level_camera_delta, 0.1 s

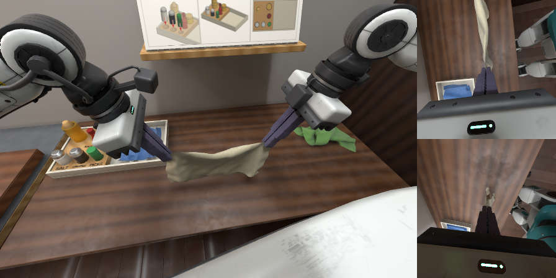R 163 308 262, -30 95 2, 16 7 -98, 2. L -108 309 219, 28 95 12, 16 8 -98, 2. Base. Head -19 49. Camera 1302, 0 75 66, 100 0 0

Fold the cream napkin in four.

R499497494500500501498 L499497494500500499502 B500500500 E501500
